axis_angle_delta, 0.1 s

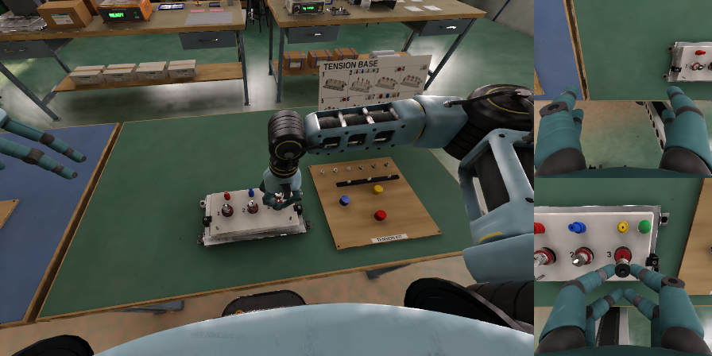R 371 -76 114, -1 0 -100, 1 -100 0, 14, tips 19 -16 130, 19 15 131, -19 7 128, -19 -7 128. L 378 362 310, 0 0 -100, 0 -100 0, 112, tips 19 66 131, 19 -66 131, -19 -66 131, -19 66 131. Base. Camera 125 -8 567, 57 -8 -82, -13 -99 0

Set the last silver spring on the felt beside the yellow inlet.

right position: 0.0 -0.1 -0.4; gripper: 0.0; thumb: 0.0 0.5 -0.2; index: 0.0 -0.8 -0.3; middle: 0.0 -0.1 0.0; ring: 0.0 0.1 0.0
left position: 0.0 0.0 0.0
base: 0.0 0.0 0.0
